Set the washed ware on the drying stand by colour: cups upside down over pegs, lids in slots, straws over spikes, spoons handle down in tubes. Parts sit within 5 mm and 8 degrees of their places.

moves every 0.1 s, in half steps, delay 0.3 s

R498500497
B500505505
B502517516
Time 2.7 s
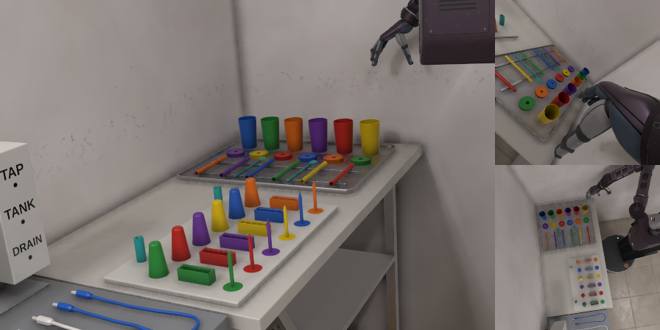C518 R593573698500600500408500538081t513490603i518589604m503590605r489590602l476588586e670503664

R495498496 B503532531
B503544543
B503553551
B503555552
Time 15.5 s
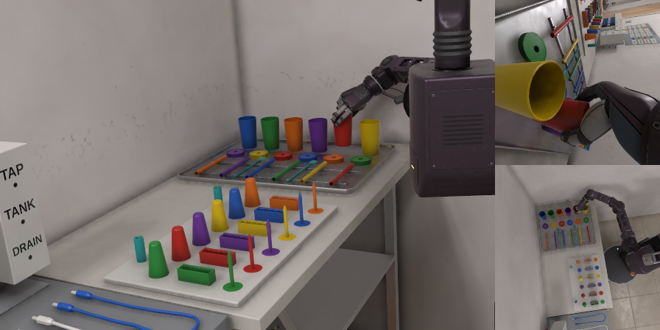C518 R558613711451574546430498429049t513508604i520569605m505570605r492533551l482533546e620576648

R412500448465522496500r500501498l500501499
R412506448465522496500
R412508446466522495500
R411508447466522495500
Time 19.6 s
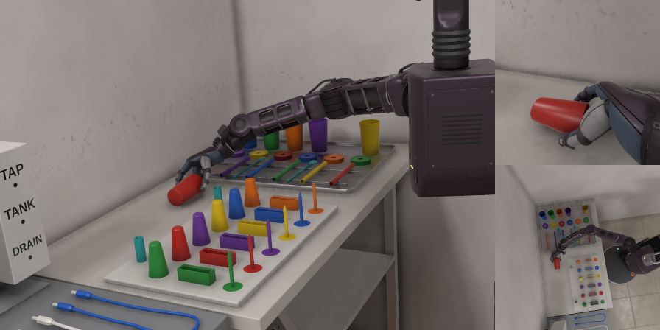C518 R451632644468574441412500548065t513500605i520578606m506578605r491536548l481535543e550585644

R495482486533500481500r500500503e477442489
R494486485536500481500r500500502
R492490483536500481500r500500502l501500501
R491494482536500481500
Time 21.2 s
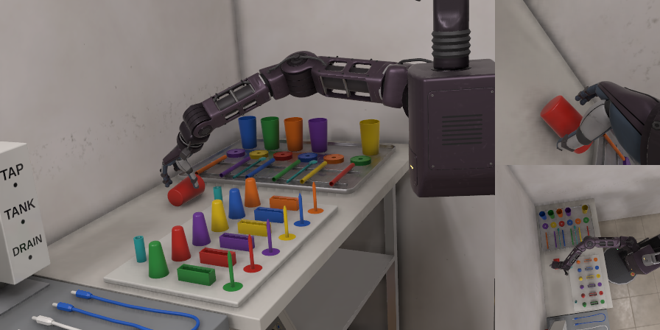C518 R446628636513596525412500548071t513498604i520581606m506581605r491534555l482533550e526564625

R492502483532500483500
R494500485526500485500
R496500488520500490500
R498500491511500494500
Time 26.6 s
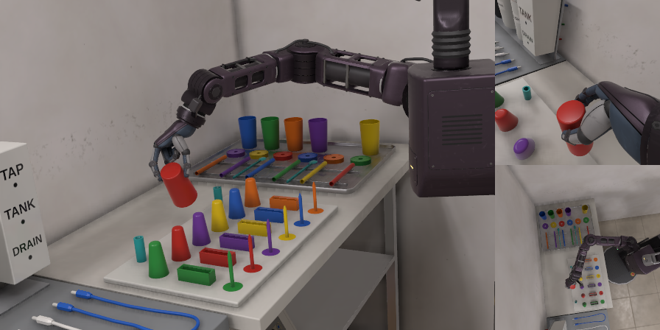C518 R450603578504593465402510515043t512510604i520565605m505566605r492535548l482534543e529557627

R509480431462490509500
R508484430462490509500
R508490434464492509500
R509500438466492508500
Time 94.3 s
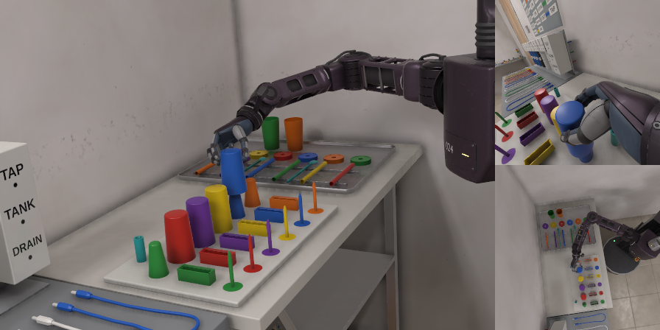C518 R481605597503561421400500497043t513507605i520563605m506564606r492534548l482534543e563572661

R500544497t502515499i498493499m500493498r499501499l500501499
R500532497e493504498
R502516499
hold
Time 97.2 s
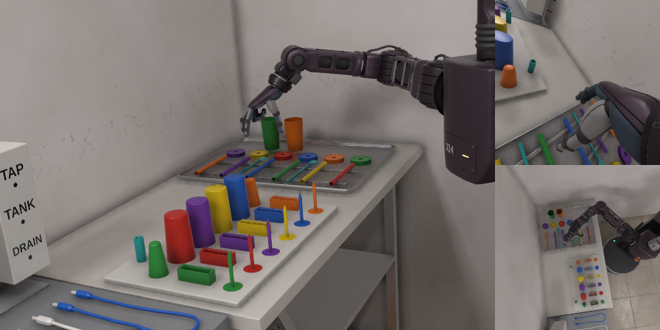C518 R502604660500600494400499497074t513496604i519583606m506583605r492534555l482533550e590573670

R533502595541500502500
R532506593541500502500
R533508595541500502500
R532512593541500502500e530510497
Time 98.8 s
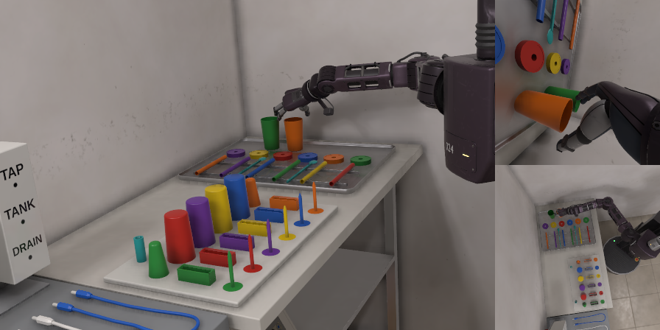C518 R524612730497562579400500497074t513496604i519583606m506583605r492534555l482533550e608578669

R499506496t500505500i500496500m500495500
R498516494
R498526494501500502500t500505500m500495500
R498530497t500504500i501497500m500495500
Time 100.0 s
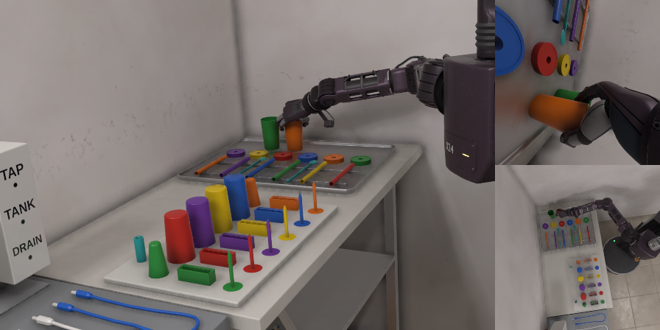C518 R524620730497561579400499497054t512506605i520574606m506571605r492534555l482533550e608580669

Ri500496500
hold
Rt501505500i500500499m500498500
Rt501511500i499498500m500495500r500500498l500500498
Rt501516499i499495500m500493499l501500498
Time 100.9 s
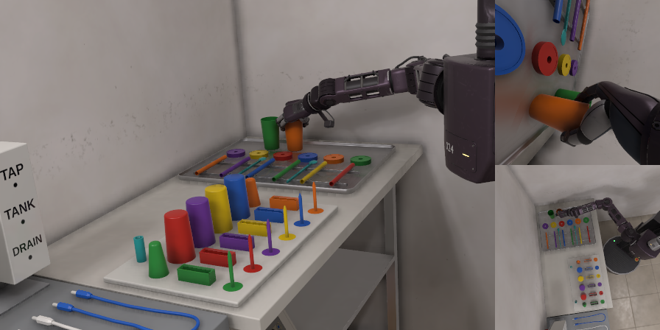C518 R524620730497561579400499497050t513508605i520570606m506571605r492534554l482533548e608580669

Rt501514499i499493500r500500498l500500498
hold
R500496497r500500498l500501498
R498476494497500500500
R494454492493502500500
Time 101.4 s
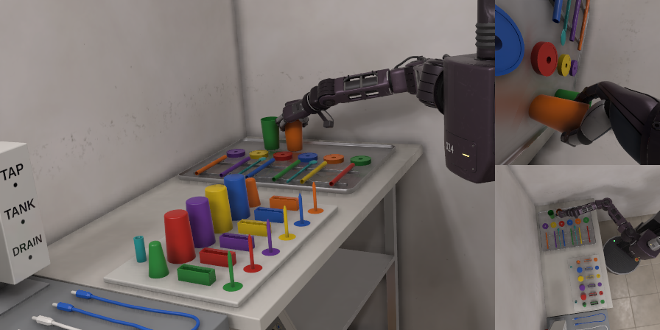C518 R523620730497561579400499497050t512507605i520569605m506570605r492534550l482533545e607580669

R482438479485506504500i499493499r500501499l500501499
R468440464475508506500
R453458447466510508500e465492503
R445480439462510509500e455498503
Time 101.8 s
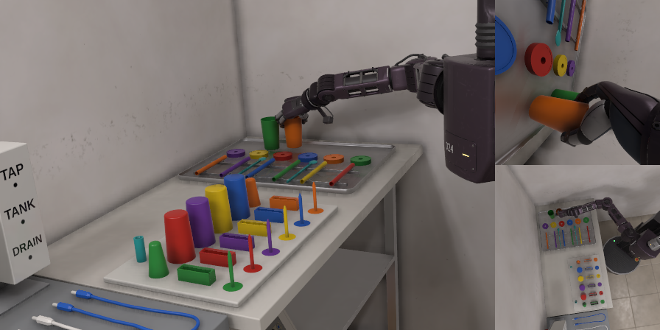C518 R523615729498564577400499498050t512507605i520569606m506570605r492534549l482534544e607577669

R438496434460512510500r500501499e451498501
R438504434463512510500e453494500
R440506432463510510500e450494500
R440508432460510510500
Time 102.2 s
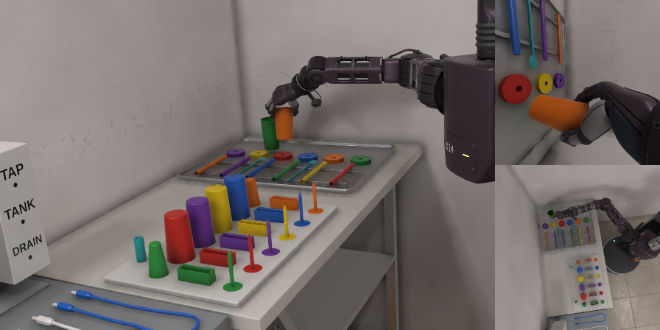C518 R515608720498578563400494504050t512507605i520569605m506570605r492534548l482535543e601576670

R440508432460510510500
R439510431462512509500
R440510432462512509500
R440512432460510510500
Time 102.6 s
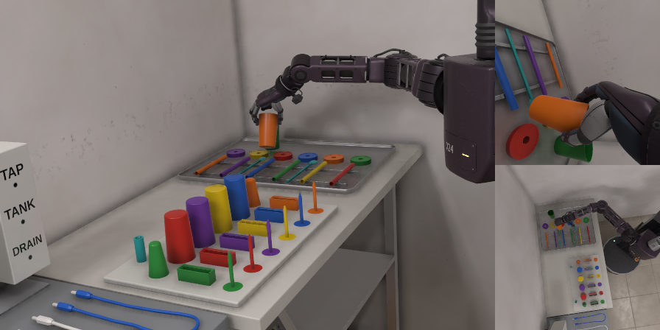C518 R503610706497592540401490514050t512507605i520569605m506570605r492535547l482535543e592575670

R441512434461510511500
R443514433463512510500
R443516433462512509500
R444522434460510510500
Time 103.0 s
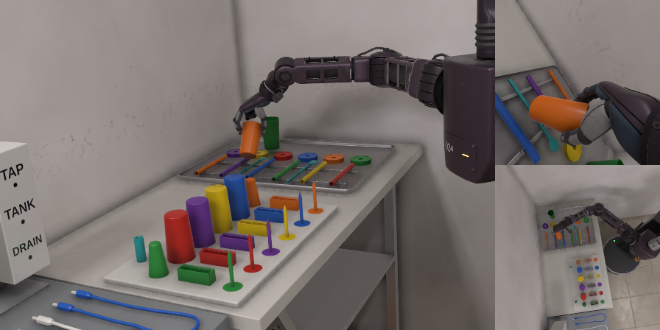C518 R489613691492599511404490525050t512507605i520569605m506570605r492535547l482535543e580572668

R445526436461510511500
R446532438463512510500
R448536439462512509500
R449540441462510509500
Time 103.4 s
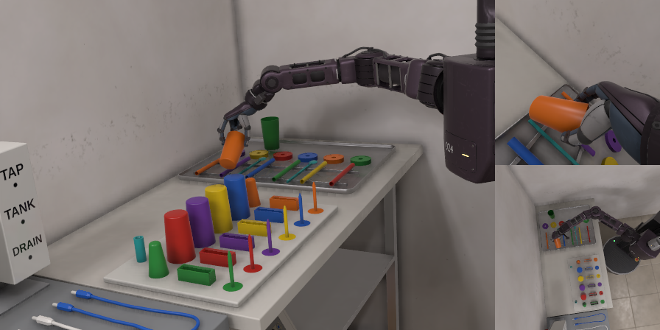C518 R479616678487598488406492534050t512507605i520569605m506570605r492535547l482535543e573571666

R454544445464510509500
R461544451469510508500
R475538466478506507500
R486532481488504504500
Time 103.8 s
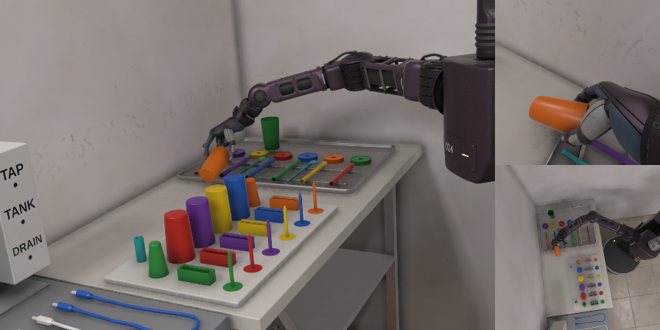C518 R467624664478590461410497544050t512507605i520569605m506570605r492535547l482535543e561573661

R496520491
hold
hold
R502500499500498500500t501511499i500495500m499495499r500501500
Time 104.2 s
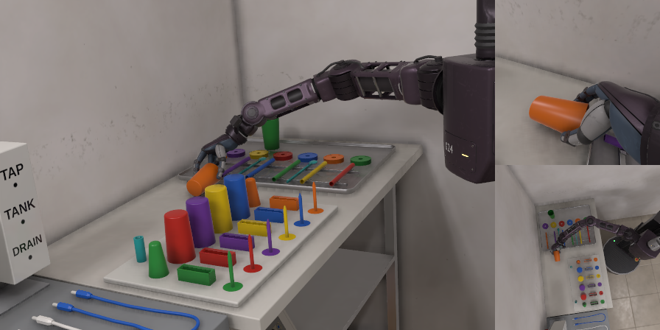C518 R462631659474583451412500548050t512507605i520569605m506570605r492535547l482535543e557576658

Rt500504500i500498500m500498500
R502498499500498500500t500499500i500501500m500501500r500499500
R502496496t499497500i500503500m500503500r500499500
R501488494506500498500t499495500i500505500m500505500
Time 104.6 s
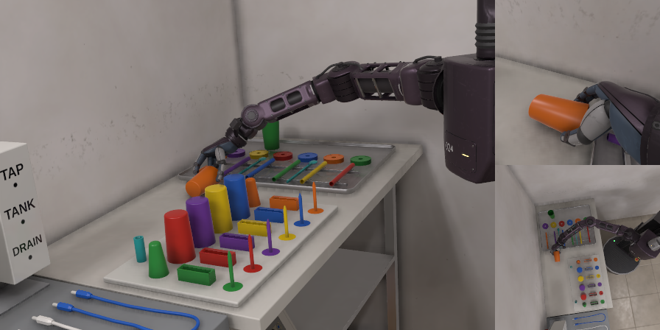C518 R461632658473583450412500547050t513507605i520569605m505570605r492536547l482535543e557577658

R500480493512502493500t500490500i500511500m500510500r500500503l500499501e497472500
R498474491522502489500t500494500i500508500m500508500r500499503l501498503
R497476490528500484500r500499506l500498504
R495482486534500482500
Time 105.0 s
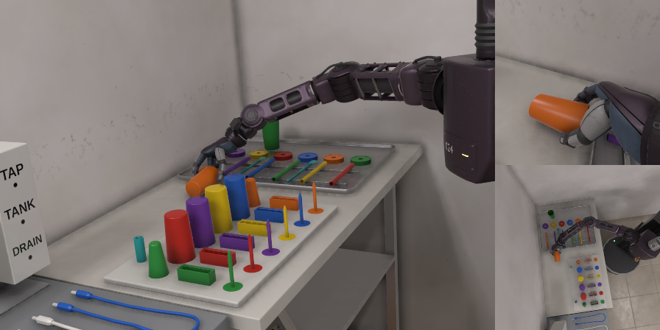C518 R461631658474584452412500547059t512503605i520574605m506574606r492535548l482535543e557575658

R494488485536500481500
R491492482536500481500r500500502l501500501
R491494482536500481500l501500503
R492496479536500481500l500500501e464494472
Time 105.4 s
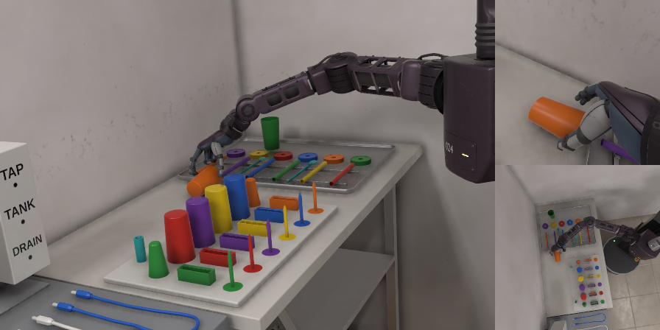C518 R461628657482593467412500547070t512498605i520580605m506581605r492534553l482533547e554570656

R492498479534500482500l500500501e462496469
R492500479534500482500l500500501
R489498478536500481500
R491500477536500481500e458504457
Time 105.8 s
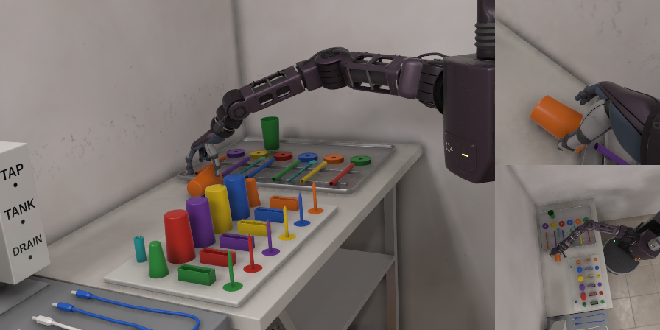C518 R459627655495599490412500548070t512498605i520580605m506581605r492534555l482533549e548567651

R492502479536500481500
R493504480534500482500
R492502479534500482500
R492502479536500481500
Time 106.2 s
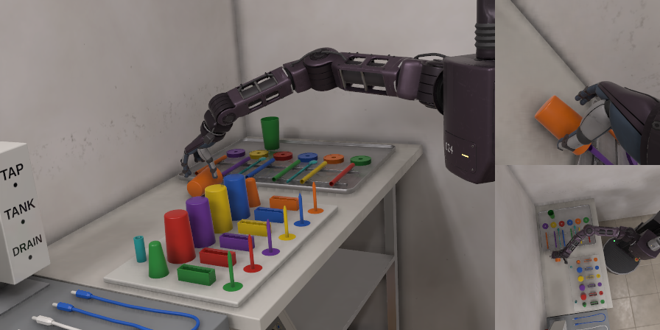C518 R457628651509598517412500548070t512498605i520580605m506581605r492534555l482533550e538566641

R492500479536500481500
R493502480531500482500
R494502482528500484500
R498502487523500488500
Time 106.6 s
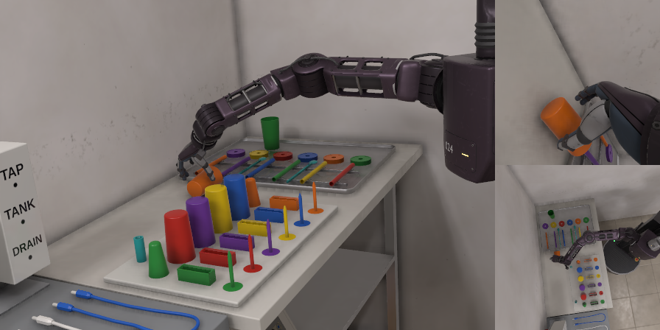C518 R456628648519591537412500548070t512498605i520580605m506581605r492534555l482533550e532567633

R498500491517500492500
R501498494509500496500
hold
hold
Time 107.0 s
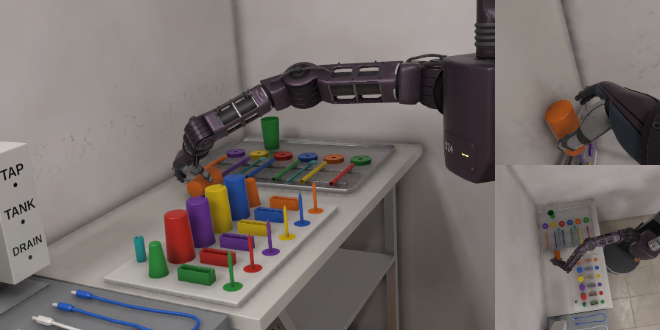C518 R455629646529579554412500548070t512498605i520580605m506581605r492534555l482533550e526571622

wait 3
R503498500
hold
R504498499
hold
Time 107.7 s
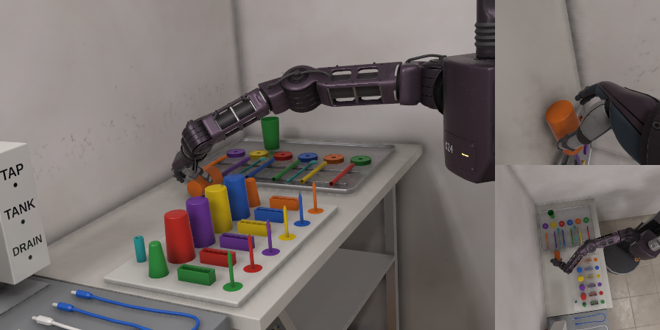C518 R454628645531576557412500548070t512498605i520580605m506581605r492534555l482533550e525572619

hold
hold
R505508496t500504500i500496500m500495500
R508518497
R508522497t500504500i500496500m500495500
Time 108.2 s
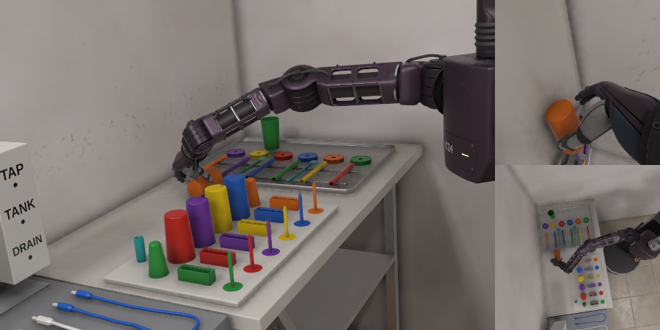C518 R455628645531577557412500548070t512498605i520580605m506581605r492534555l482533550e526571620

R506518498t500504500i500496500m500495500
R503510498t500504500i500495500m500495500
R502504499t500504500i500496500m500495500
Rt500504500i500495500m500495500
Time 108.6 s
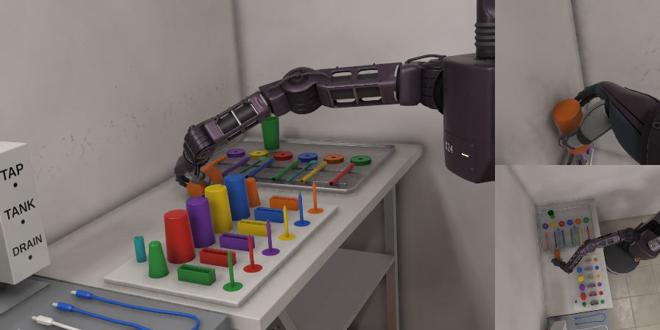C518 R456632645531577557412500548061t513502605i520576605m505575605r492534555l482533550e526573620

Rt500504500i500495500m500495500
Rt500504500i500495500m500495500
Rt500504500i500495500m500494500
Rt500499500i500495500m500500499
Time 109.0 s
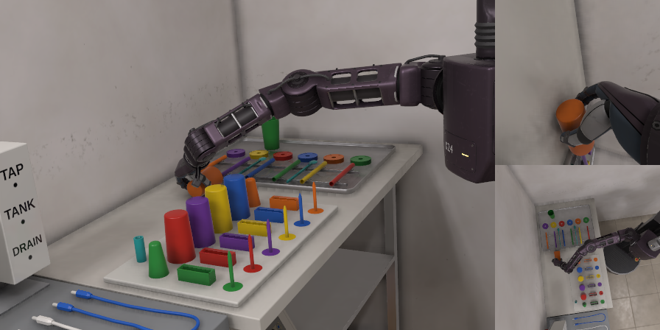C518 R456633645531577557412500548050t513507605i520570605m505569606r492534555l482533550e526574620

Ri500495500
Rt500505500i500499500m500497499
Rt501513499i499498499m500494499r500500498l500500498
Rt501517498i499495499m500492499l501500498
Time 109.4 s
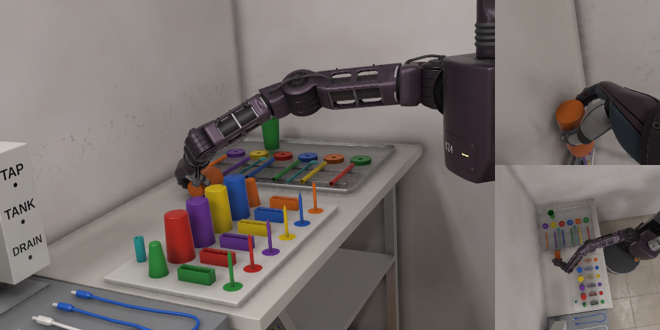C518 R456633645531577557412500548046t513507605i520565606m505566605r492534555l482533550e526574620

Rr500500497
Ri499493499m500491498l501500498
R505488496497500502500i499492499r500500498
R510470493492500503500r500500498l500500498
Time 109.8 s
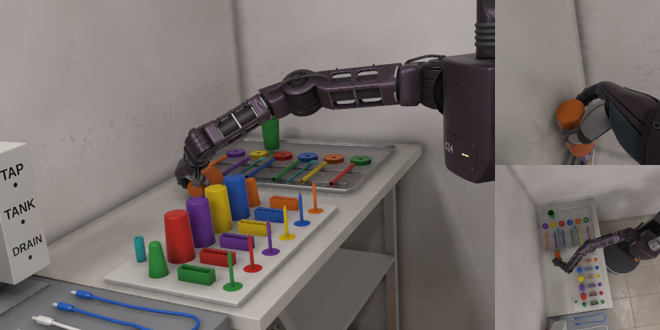C518 R456633645531577557412500548043t513510604i520565605m506566605r492534553l483533548e526574620

R516456488483498508500e521450545
R524454482474496509500i500493499r499500498l500500498
R532456479467496512500
R535456477464496515500r500501498l500501498
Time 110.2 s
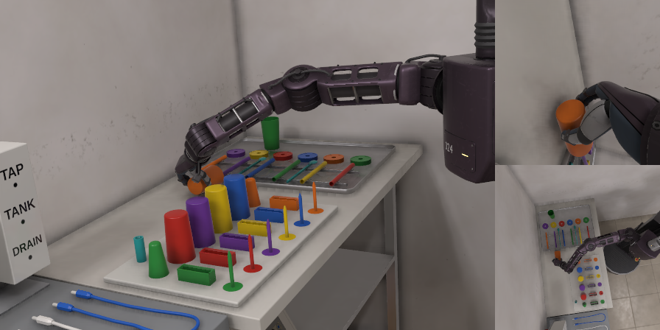C518 R457629644528580553412500547043t513509604i520565605m506565605r492534551l483533546e527569624

R535456474462494516500
R535458474461494514500
R535458474461494514500
R535460474461496514500i499494499m499492498r499501499l500501499
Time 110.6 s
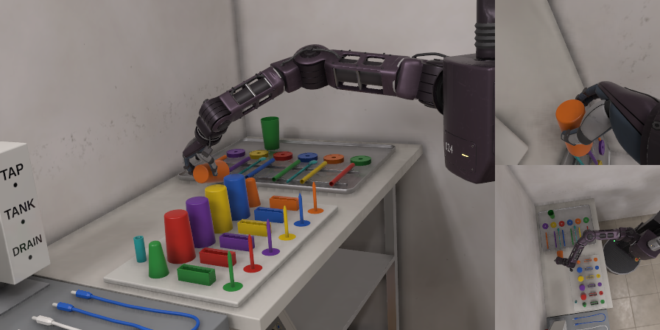C518 R462622640520591536410503544043t513509604i520565605m506565605r492534549l482533544e534562635

R535460474461496514500
R535462474461494514500
R535462474462494513500
R535464474462494513500
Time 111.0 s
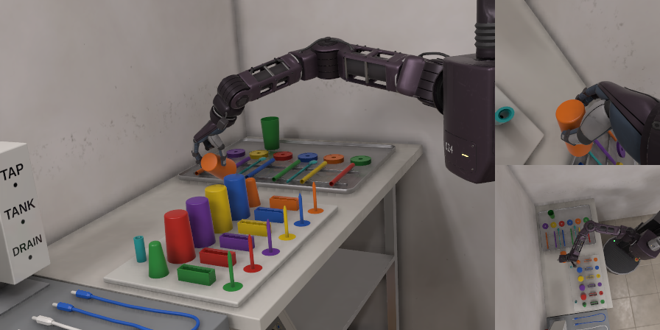C518 R469613633508599507408505539043t513509604i520565605m505565605r491535548l482534543e548560651

R535464474461496514500
R537464473461496514500
R535464474461494514500
R534464472462494516500
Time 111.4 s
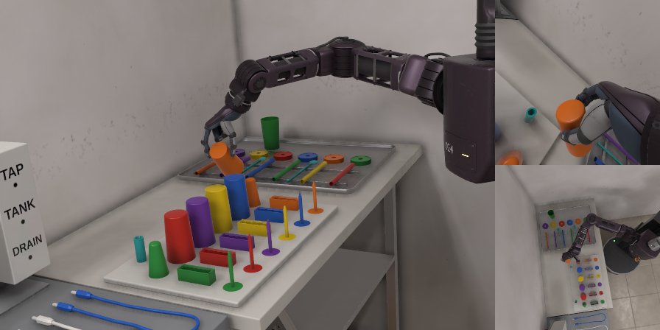C518 R474607628500599484406505535043t513509604i520565605m505565605r491535547l482535543e556562657

R534468472462494516500
R535472474462496513500
R534476475462494513500
R531482475461494514500
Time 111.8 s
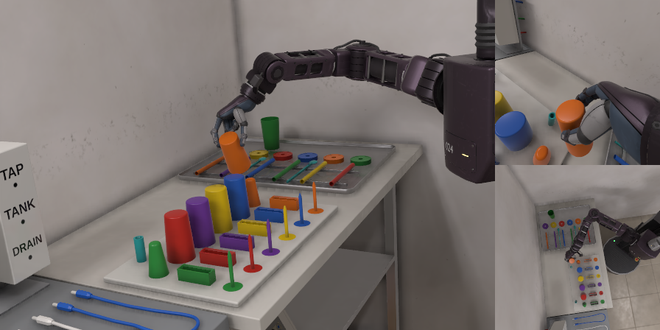C518 R482599621490589456405504530043t513509604i520565605m505565605r491535547l482535543e569567664

R528494477464494515500
R525508479465496513500
R518520484470496510500
R513528490476496508500
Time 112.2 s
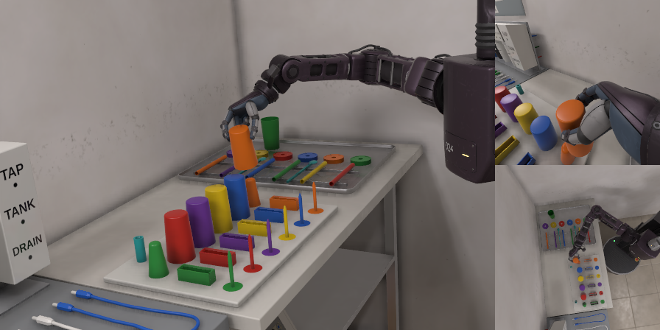C518 R487595617485576436403502526043t513509604i520565605m505565605r491535547l482535543e576570667

R506524495486498505500e514516499
R503514498
hold
hold
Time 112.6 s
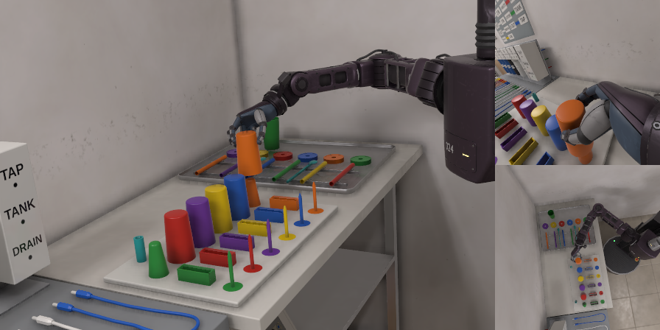C518 R490599614482561423403500523043t513509604i520565605m505565605r491535547l482535543e583574668

Rt499515498r500501499
hold
hold
R499500496
R498500494
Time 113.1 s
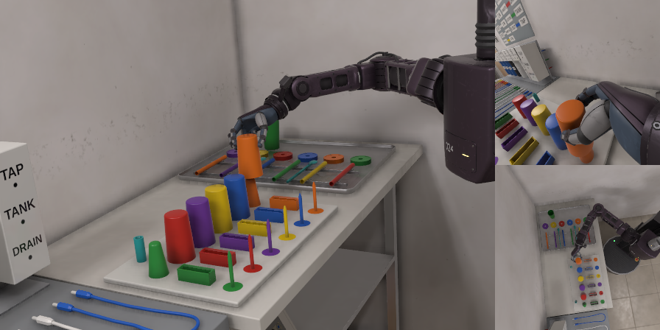C518 R491600614481560422403500523043t512509604i520565605m505565605r491536547l482535543e584575668

hold
R500500497
Rt502515499
hold
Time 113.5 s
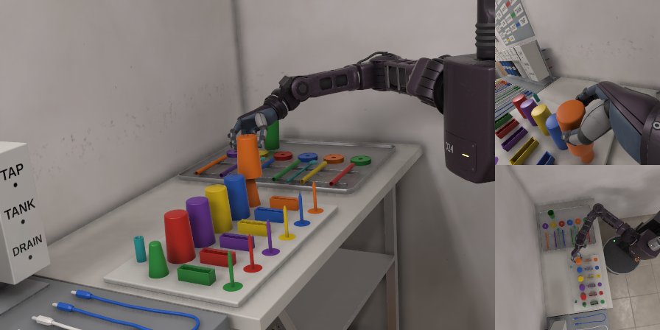C518 R490600614482560422403500523043t511509604i520565605m505565605r491536547l482535543e583575668

R500502497
R500512497503500500500
R500526497506500501500
R500542497
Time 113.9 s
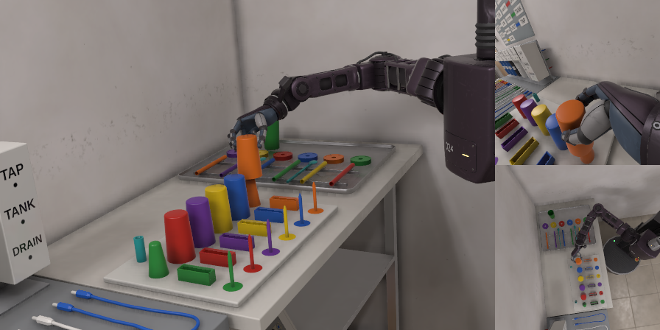C518 R490600613482560422403500523043t512509605i520565605m505565605r491536547l482535543e583575668

R500552497
R500558497
R500556497
R500546497
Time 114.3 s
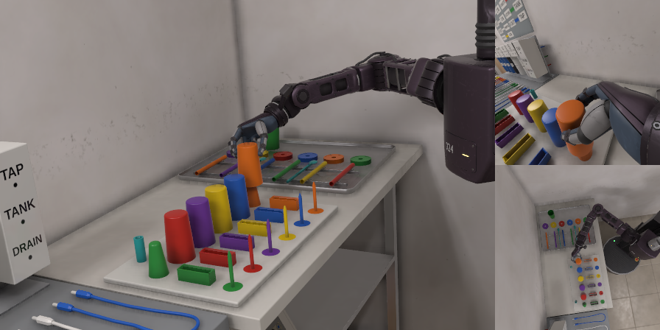C518 R490606613481562424403499523043t512509605i520565605m505565605r491536547l482535543e583575668

R502532499
R502518499
hold
hold
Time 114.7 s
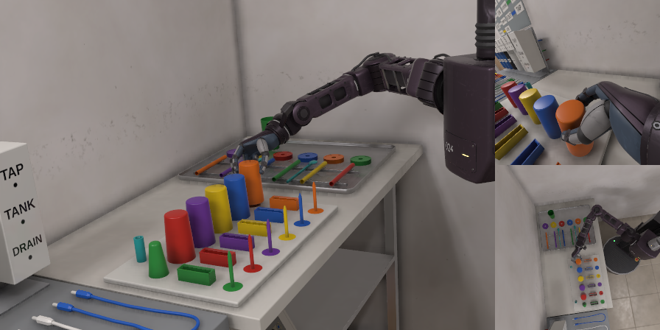C518 R490617614481562424403499523043t512509605i520565605m505565605r491536547l482535543e581575668

hold
R499498496500502500500t500511499i500495500m500493499
Rt500504500i500498500m500498500
Rt500499500i500501500m500501500
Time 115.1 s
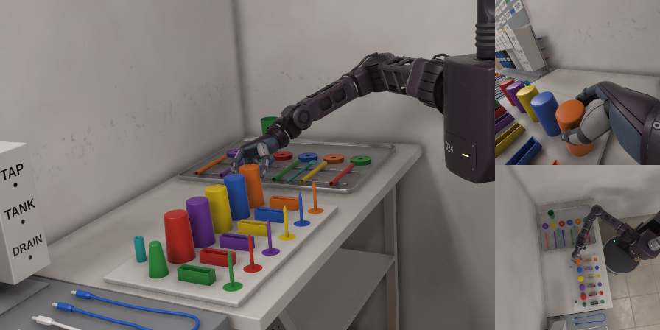C518 R490618614481562424403499523043t512509605i520565605m505565605r491536547l482535543e580575668

R503494498t500497500i500503500m500503500
R505478504t500495500i500505500m500505500
R510460513500502500500t500485500i500516500m500517500r500499503l500500502
R515454544502512499500t500490500m500514500l500499502
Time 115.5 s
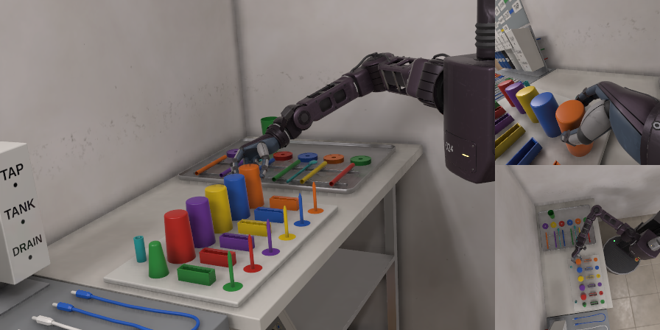C518 R490618613481562424403499524046t512507605i520566605m505566605r491536547l482535543e580575668

R518458574502522499500r500498506l500498505
R519466596502530499500l500499503
R519472606502532499500r500500503
R517478610502534499500r500500502l501500501e557522500
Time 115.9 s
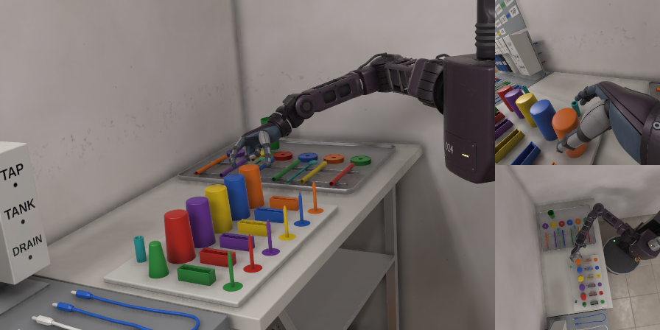C518 R492611620477562425404499529073t512495605i520581606m505581606r491535549l482534545e585576669

R517482610499534498500r500500502l501500501
R516488612502534499500l500500501
R519490613502534499500l500500501
R518494611502536499500r500500501l500500501e528508497
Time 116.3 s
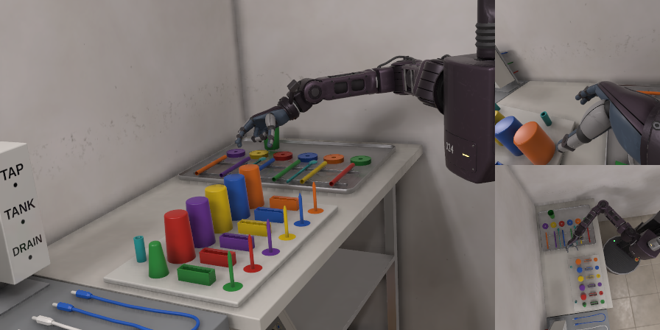C518 R495606641462563432413500549074t512496605i520582605m505582605r492534554l482533548e597579670

R518496611502536499500e522512496
R516498612502534499500l501500501
R515500611502534499500
R515500611500534497500
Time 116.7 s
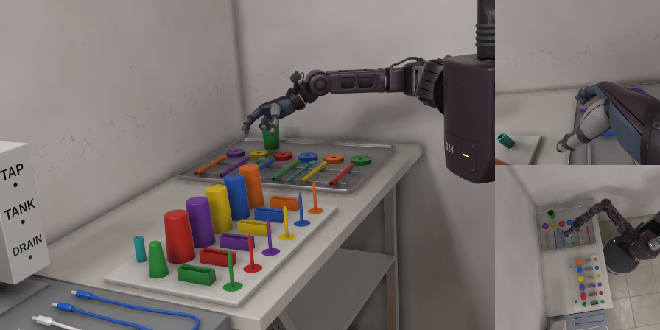C518 R498604664447564443427500568074t512496605i520582605m505582605r492534555l482533549e605581669

R515498611502536499500
R515498611502536499500e487498502
R515500611503534498500e480498503
R515500611503534498500e472498503
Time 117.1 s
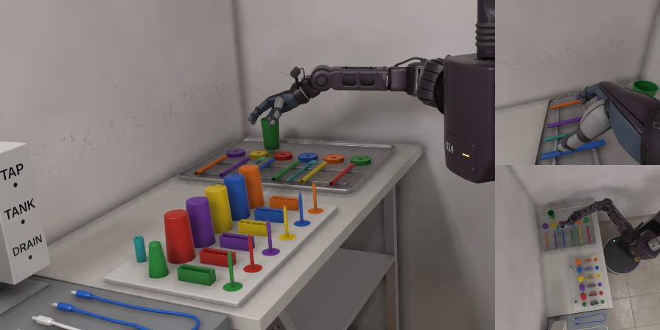C518 R501604691435564459447501585074t512496605i520582605m505582605r492534556l482533550e607581669

R515500611502536499500
R514502609502536499500
R513506608502534499500
R511516602503534498500
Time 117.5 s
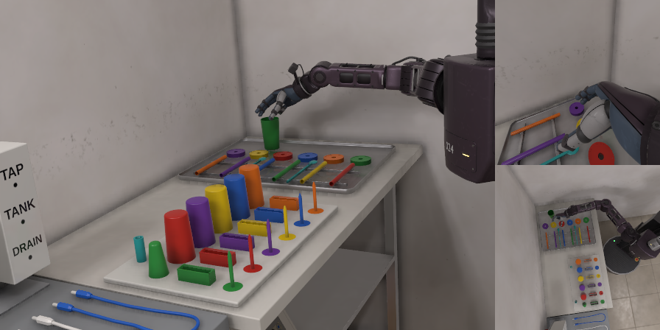C518 R504604711429566474466501594074t512496605i520582605m505582605r492534556l482533550e604581669

R510524590503530498500
R506530562502522499500
R503528538502514499500
R501518514502508499500
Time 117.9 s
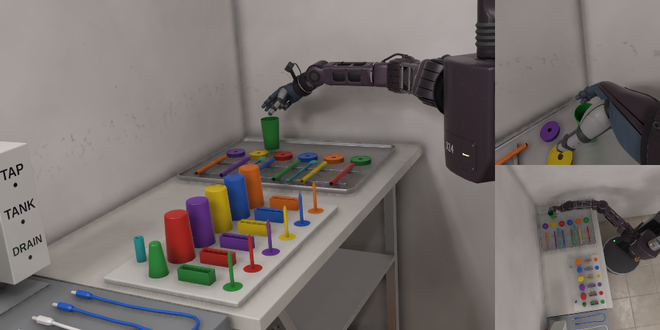C518 R507608735426567492490501600074t512496605i520582605m505582605r492534556l482533550e592577669

hold
hold
hold
hold
